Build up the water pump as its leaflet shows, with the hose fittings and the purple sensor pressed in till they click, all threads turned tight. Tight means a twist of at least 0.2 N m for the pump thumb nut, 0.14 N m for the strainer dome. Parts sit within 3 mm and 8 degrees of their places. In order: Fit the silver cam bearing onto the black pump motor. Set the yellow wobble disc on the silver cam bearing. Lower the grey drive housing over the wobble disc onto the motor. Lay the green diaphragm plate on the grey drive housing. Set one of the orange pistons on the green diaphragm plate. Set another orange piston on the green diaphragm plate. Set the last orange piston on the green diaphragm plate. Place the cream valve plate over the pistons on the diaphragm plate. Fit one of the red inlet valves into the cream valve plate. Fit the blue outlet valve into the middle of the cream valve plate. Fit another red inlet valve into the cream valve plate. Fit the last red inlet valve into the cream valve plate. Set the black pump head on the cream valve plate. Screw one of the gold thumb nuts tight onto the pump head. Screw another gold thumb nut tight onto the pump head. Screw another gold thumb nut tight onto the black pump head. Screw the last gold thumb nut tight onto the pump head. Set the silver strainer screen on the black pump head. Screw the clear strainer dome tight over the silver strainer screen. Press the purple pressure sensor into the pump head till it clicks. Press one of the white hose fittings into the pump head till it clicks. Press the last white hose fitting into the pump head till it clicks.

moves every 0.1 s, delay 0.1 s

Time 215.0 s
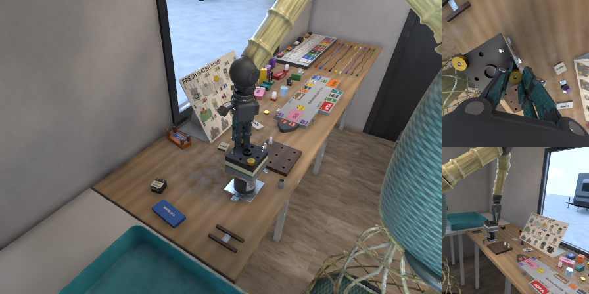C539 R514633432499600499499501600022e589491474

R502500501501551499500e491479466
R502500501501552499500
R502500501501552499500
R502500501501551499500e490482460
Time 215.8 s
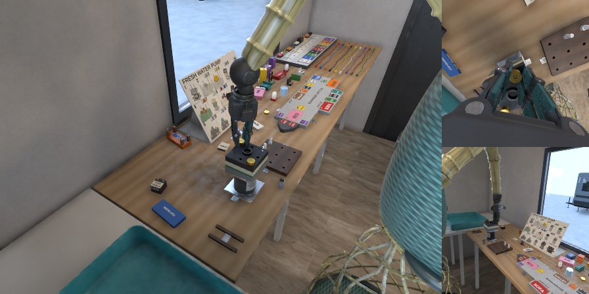C539 R514633432499600499600501501022e582476442

R502500501501552499500
R502500502501540499500
R502500502501519499500
hold
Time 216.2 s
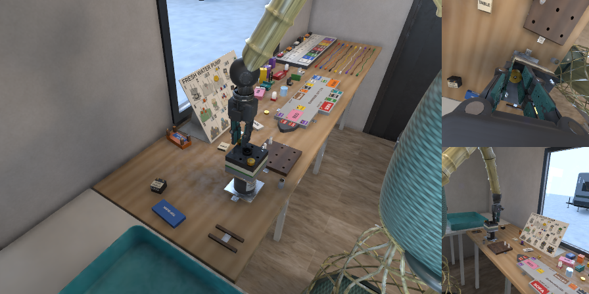C539 R514633432499600499586500448022e579474431

hold
R501500501500500500500
hold
hold
hold
R500500500
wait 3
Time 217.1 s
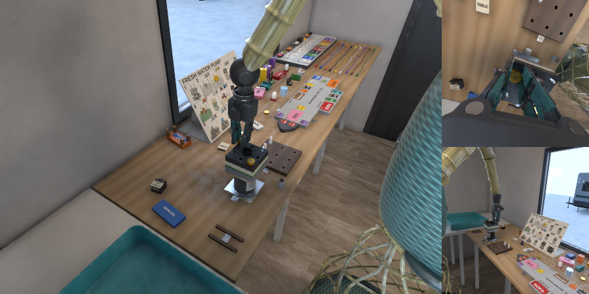C539 R514633432499600499585500448022e579474430

R500500500500500500510
R501500501500500500509
R501500501501500499500
R501500501
R501500500
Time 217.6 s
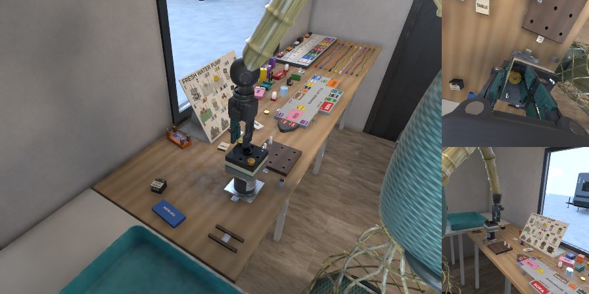C539 R514633432500600500585500448031e579474429

R501500500500486500500
R501500500500465500500
R501501500500453500500e507507536
R500500500499450500500
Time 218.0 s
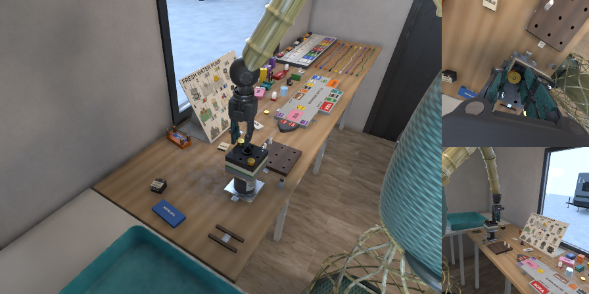C539 R515633432500600500598500480031e581476438

R499500500499449500500
R499500499500449500500
R500500499500449500500e509515538
R500500499500449500500
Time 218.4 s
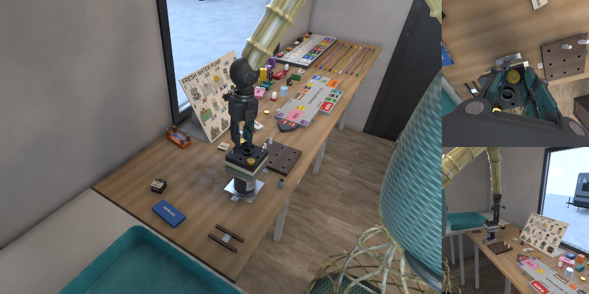C539 R515633432500600500588500547031e583479451

R500500501499449500500e509519539
R500500500499450500500e509521539
R501501499500450500500
R500500499500449500500e508522532
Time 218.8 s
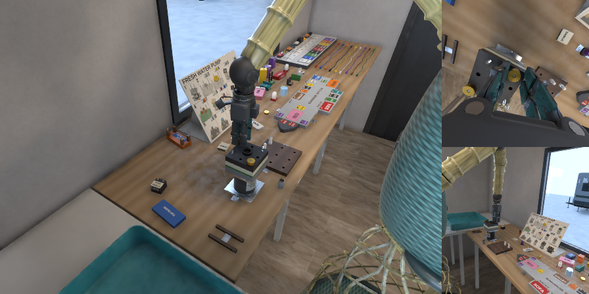C539 R515633433500600500530500596031e588487468

R499499499500449500500
R500500500500449500500e507524529
R500500499499449500500
R500500499499449500500e506523524
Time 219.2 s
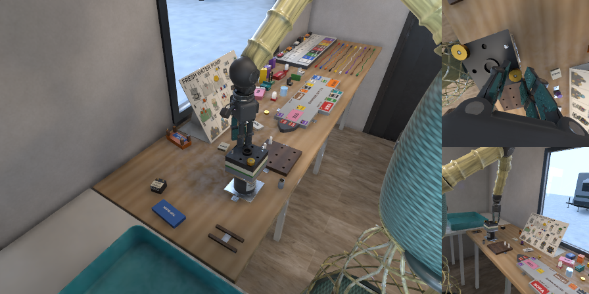C539 R515633432500600500453500588031e591497481

R500500499500449500500
R500501499500450500500e505521519
R500501499500449500500
R500501501499449500500e505520516
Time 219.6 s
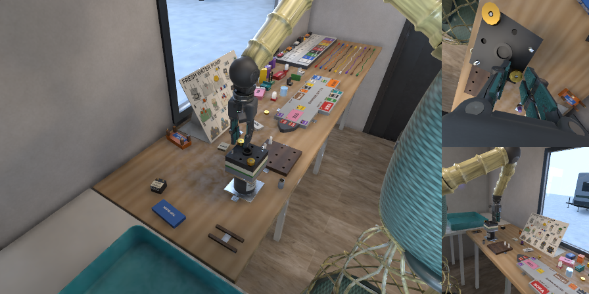C539 R515633432500600500402500520031e593509493

R500500500499449500500e505520516
R500500499500449500500
R500500499500449501500e503516511
R500500499500449500500
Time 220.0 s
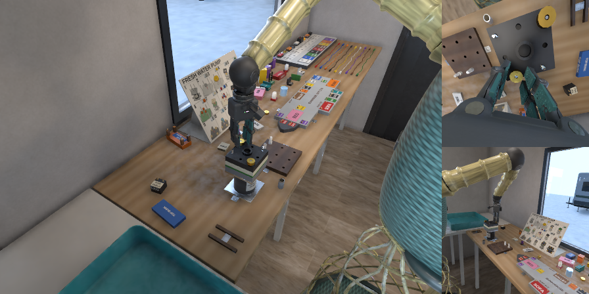C539 R515633432500600500416500445031e595517499

R500500501500463500500e503512508
R500500500500484500500
R500500499500496500500
hold
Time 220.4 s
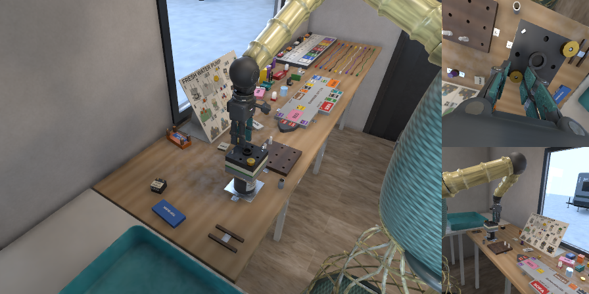C539 R515633433500600500447500415031e596520501

R500500499500500500481
hold
hold
hold
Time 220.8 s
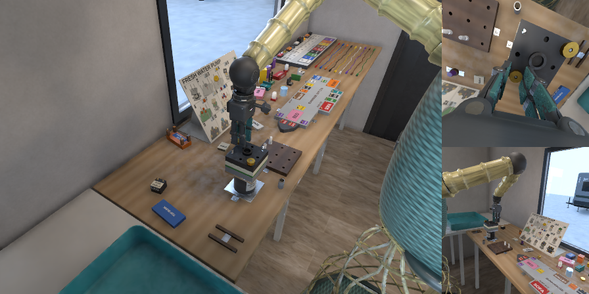C539 R514633432500600500448500414022e596520500

R501500500500501500500
R501500500500510500500
R501500500500525500500e499493496
R501500500500535500500
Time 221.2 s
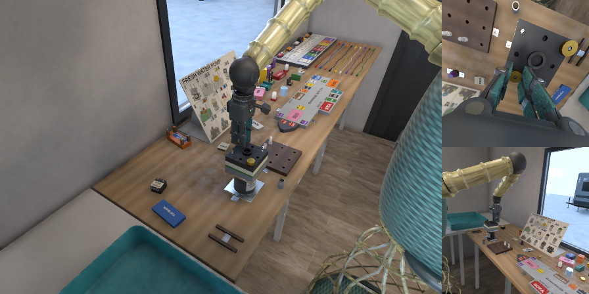C539 R514633432500600500443500418022e596519500

R501500500500538500500e498489493
R501500500500538500500
R501500501500537500500e498488491
R501500501500537500500
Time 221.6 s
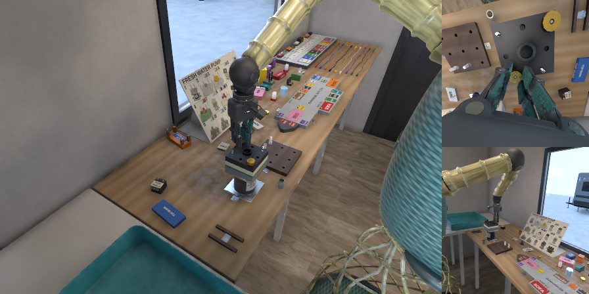C539 R514633432500600500406500466022e594513496

R501500501500538500500e498487490
R501500501501538499500
R501500501501538499500e497487490
R501500501501538499500
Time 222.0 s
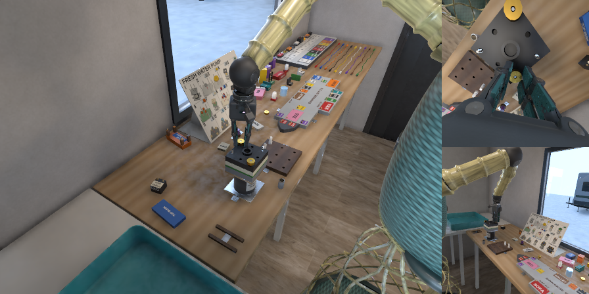C539 R514633432500600500401500514022e594508492

R502500501500538499500
R502500501500538499500e496484485
R502500501501538499500e496485485
R502500501501538499500
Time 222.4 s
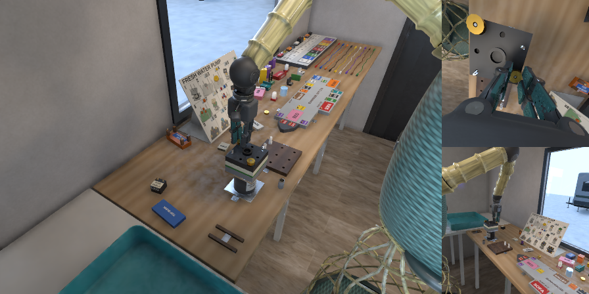C539 R514633432499600499429500571022e592501485

R502500501501538499500
R502500501501538499500e494484481
R502500501501538499500
R502500501500538499500
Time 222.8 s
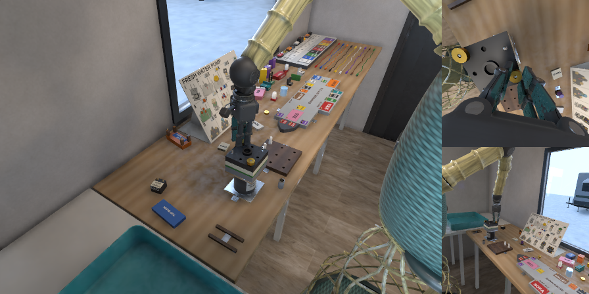C539 R514633432499600500472500596022e590495480

R502500501500538499500e494484477
R502500501501538499500
R502500501501538499500e494485475
R502500501501538499500
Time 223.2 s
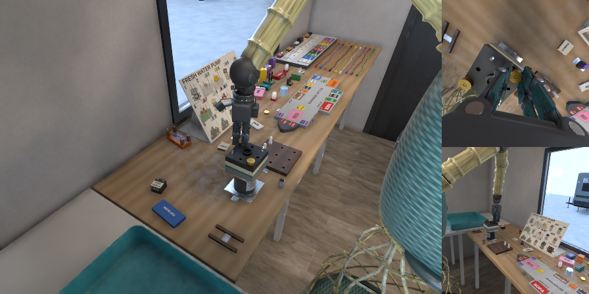C539 R514633432499600499528501596022e588488469

R502500501500538499500
R502500501501538499500
R502500501501538499500e493488472
R502500501501538499500
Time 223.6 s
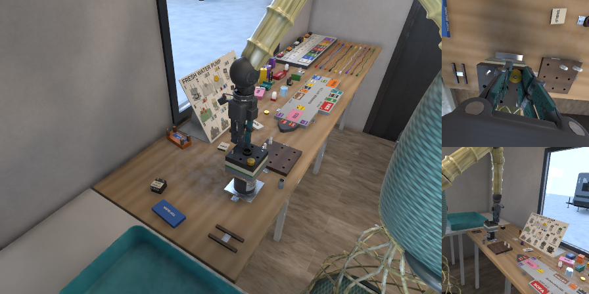C539 R514633432499600500580501560022e585481455

R502500502500538499500
R502500502501529499500
R502500502501515499500
hold
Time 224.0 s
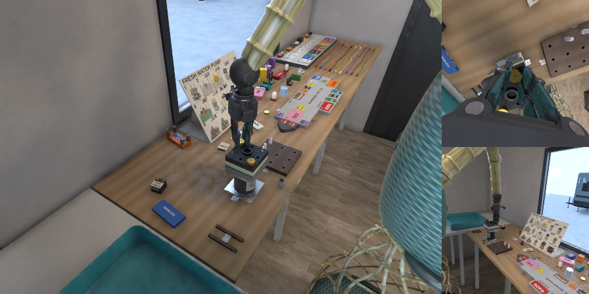C539 R514633432499600499597501523022e583478448

hold
R501500501500500500500
hold
hold
hold
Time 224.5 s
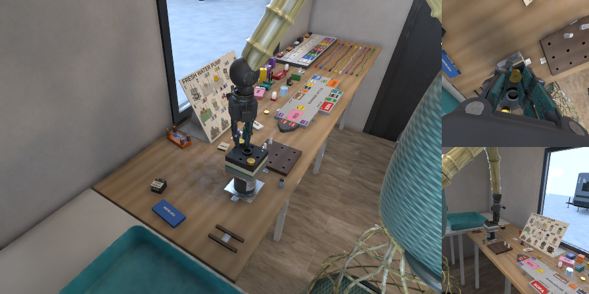C539 R514633432499600499598501520022e583478447

R501500501500500500520
R501500501500501499500
R502499502501502499500
hold
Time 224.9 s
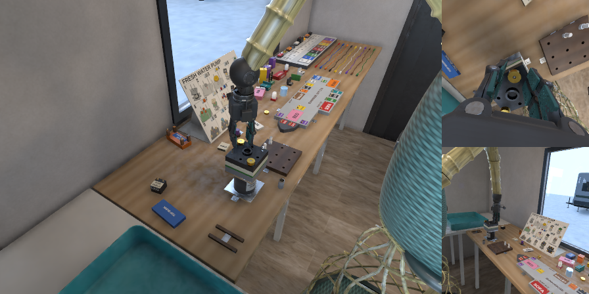C539 R514633432500600499598500519042e583478447

hold
hold
R500499500
R500492500
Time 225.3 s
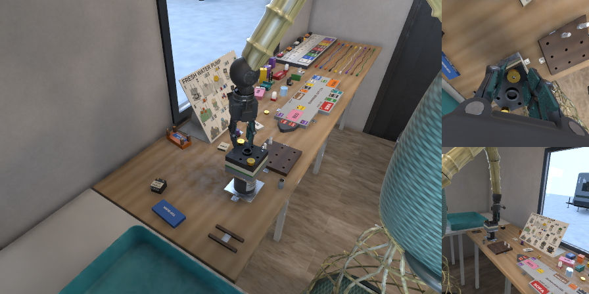C539 R515633432500600500598500518042e583477446

R500484501
R504482511
R509485525500498500500
R515494542500495500500e523500534
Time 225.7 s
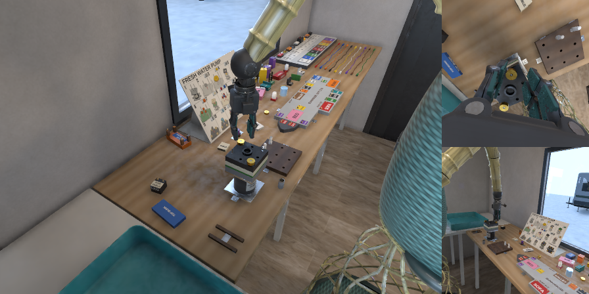C539 R516626436500600500598500519042e587474447

R519504554500492500500
R521511558499488500500
R521513558500486500500e525516548
R521513558501485500500
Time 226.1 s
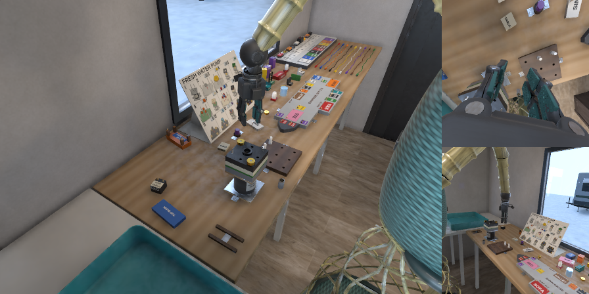C539 R525629463500600500594501535042e600479470

R521514558500484499500
R521514558500484499500e528521543
R521515558501484500500e530522541
R521515558501484500500e531523538
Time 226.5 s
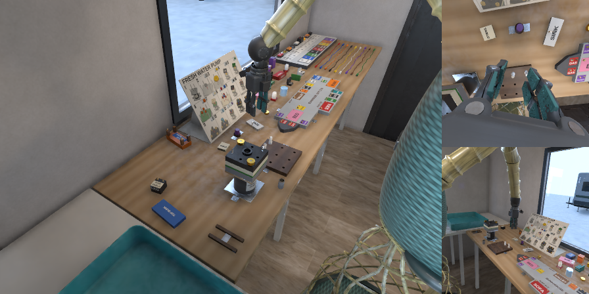C539 R534636489500600499582500557042e613488490

R520514557500484500500e531524535
R520514557501485500500e532525533
R521515557501485500500
R521514558500484500500
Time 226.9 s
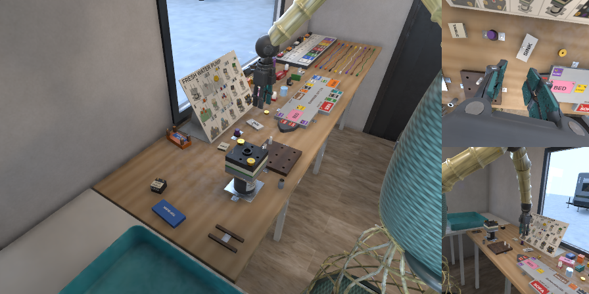C539 R542642512500600500568500573042e624497503

R520514557500484500500
R519518555501486501500e525530523
R518523551501488500500e520532521
R513528539501492500500e509530516
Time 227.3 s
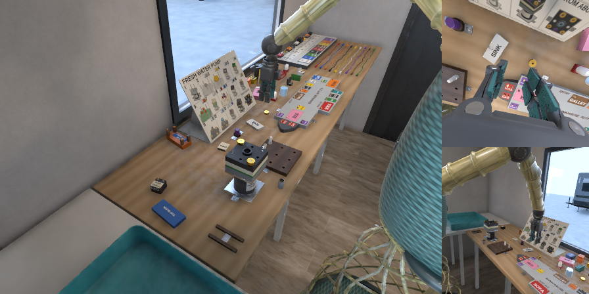C539 R551649537500600499550501587042e637510515

R508531525501495500500e500525511
R503526512
R501519504
R500511500
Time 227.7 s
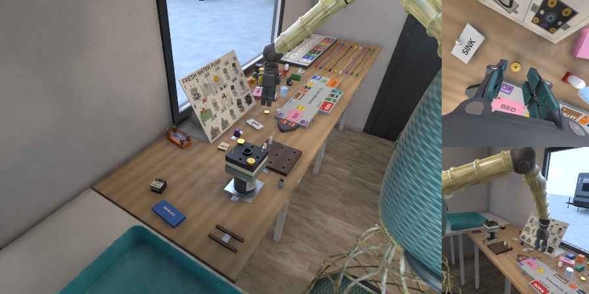C539 R555662547501600499544500590042e639522520

R500506499
hold
hold
R499499499500499500500
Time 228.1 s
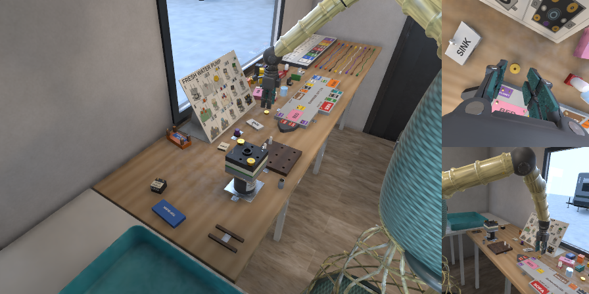C539 R555664548500600500544500590042e637524521

hold
hold
hold
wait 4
R499505499
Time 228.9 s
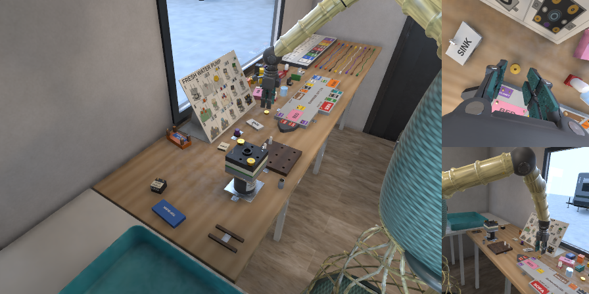C539 R555664547500600500543500590042e637524521

R499512499
R500517499
R500518499e496512503
R500515499
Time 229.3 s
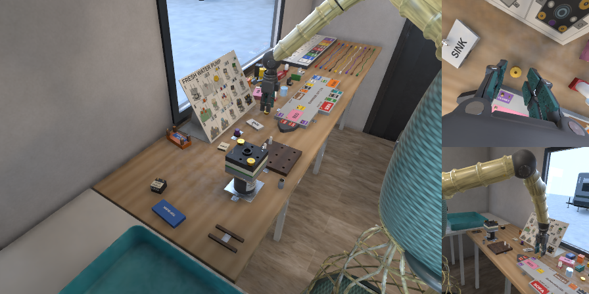C539 R555670547500600500543500590042e635526521

R500510500
R499506499
R499504499
hold
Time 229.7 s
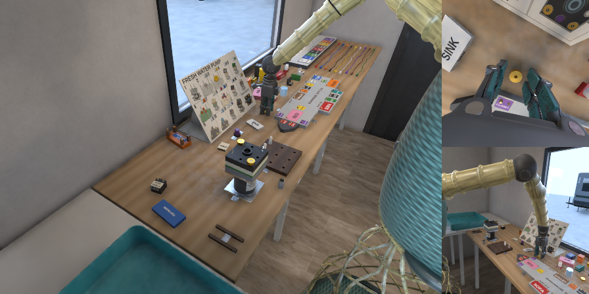C539 R555674547501600500543500590042e634530522

hold
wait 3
R500499499500500500470
hold
hold
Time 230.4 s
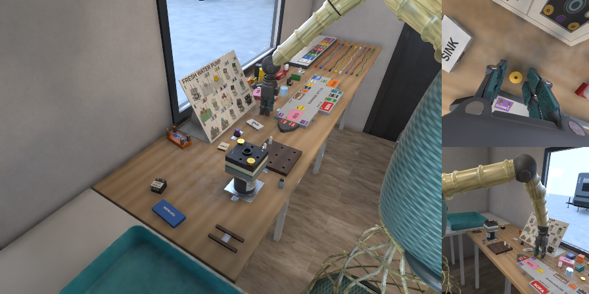C539 R555675547500600500543500590032e633530522

hold
hold
hold
R500495500
R500486500
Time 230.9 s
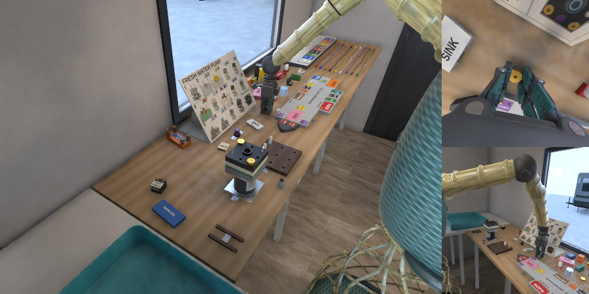C539 R555675547500600500543500590021e633530522

R500472497500497500500
R499456493500491500500e519476496
R498448486500482500500e523473495
R496451476500471500500e522475494
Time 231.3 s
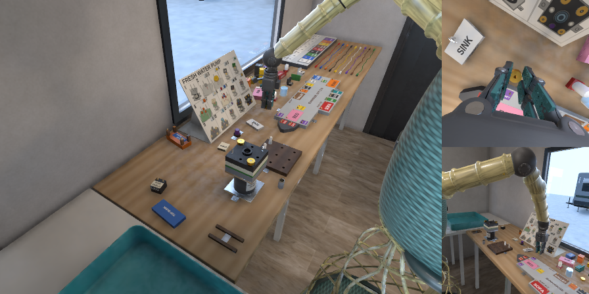C539 R554663546500600500538500593021e638523521

R494461467500462499500e517482495
R493473460500456499500e512489497
R492482456499453500500e507494499
R492487455499453500500e504498500
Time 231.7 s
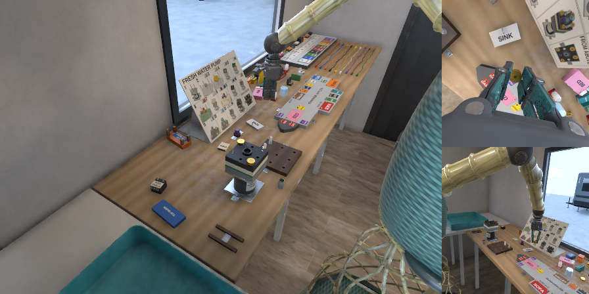C539 R552645532500600501484499599021e646514518

R492489454499453500500e501499500
R493490454499453500500e498500499
R492490454499453500500e496499499
R492490454499453500500e494500499
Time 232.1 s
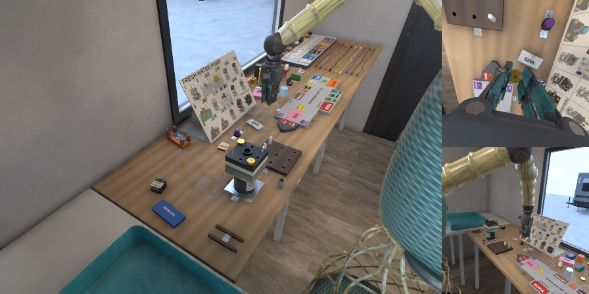C539 R549640512500600500422500563021e647513518

R492489453499453500500e492500499
R493489454500453500500e491500498
R492489454500453500500e488500497
R492489454499453500500e486500497
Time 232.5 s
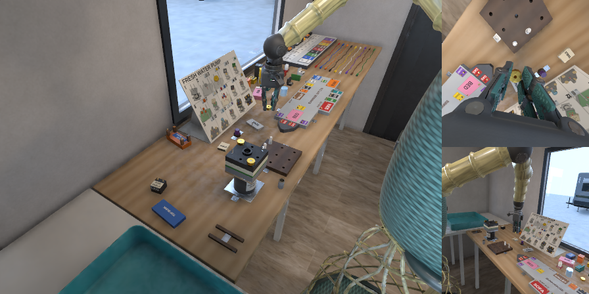C539 R546636492500600501400500495021e643512517

R492489454499453500500e484500497
R493490454499453500500e482500496
R493490454499453500500e481501495
R492490455499453500500e479501494
